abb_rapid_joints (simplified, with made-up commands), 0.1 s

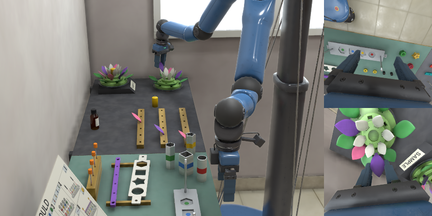R joints 54 30 60 2 -82 -9, 413 -665 938, 10 -9 -99, 71 71 1, 36. L joints 70 28 80 0 -108 -70, 255 699 1029, 0 0 -100, 0 100 0, 94. Torso joints 831. Base. Camera 446 1746 1729, -2 -92 -40, -100 2 -1
T_ROB_R: MoveAbsJ [54.0,29.6,60.3,1.6,-82.1,-9.0], v10, fine, tool0;
T_ROB_R: g_MoveTo 35.8;
T_ROB_L: MoveAbsJ [70.1,27.5,80.2,0.0,-107.8,-70.1], v10, fine, tool0;
T_ROB_L: g_MoveTo 94.0;
Set_torso [830.7];
Set_base [0.0,0.0,0.0];

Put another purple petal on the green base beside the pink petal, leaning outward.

T_ROB_R: MoveAbsJ [53.9,29.7,57.5,1.5,-79.2,-9.1], v150, fine, tool0;
T_ROB_R: g_MoveTo 33.8;
T_ROB_L: MoveAbsJ [70.1,27.5,80.4,0.0,-107.8,-70.1], v10, fine, tool0;
Set_base [0.1,0.1,0.0];
